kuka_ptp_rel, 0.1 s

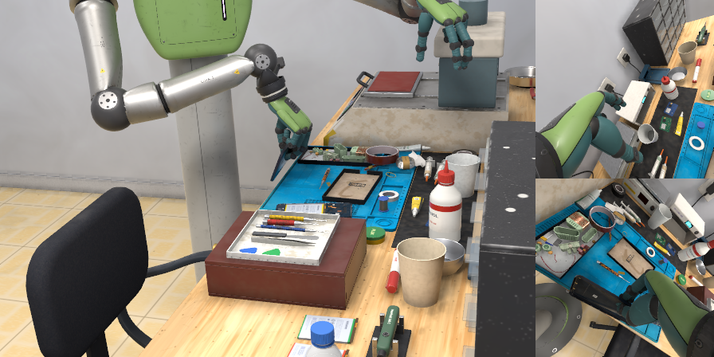R joints 41 1 -81 103 33 -87 28, 292 161 79, -14 -26 -96, 43 85 -29, 0, tips 15 39 123, 23 48 125, 6 49 125, -9 40 60, -21 40 55. L joints 0 65 17 124 48 -92 45, 443 457 295, 0 0 -100, -90 -43 0, 91, tips 15 6 124, 23 -99 125, 6 -100 125, -10 -40 66, -22 -39 60. Camera 1789 -110 644, -92 13 -38, 17 98 -7

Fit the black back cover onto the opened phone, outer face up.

R: PTP_REL {A1 -0.43, A2 2.45, A3 1.31, A4 1.68, A5 -0.13, A6 4.61, A7 -1.89}
R: GRIP(0.2)
R: SET_little({little_x -0.2, little_y -0.2, little_z -1.0})
L: PTP_REL {A1 -2.04, A2 -1.36, A3 1.97, A4 0.75, A5 1.29, A6 2.28, A7 -3.90}
L: GRIP(90.0)
L: SET_thumb({thumb_x 0.0, thumb_y 2.4, thumb_z -0.8})
L: SET_index({index_x 1.0, index_y -1.4, index_z 0.0})
L: SET_ring({ring_x 0.0, ring_y 1.1, ring_z 0.1})
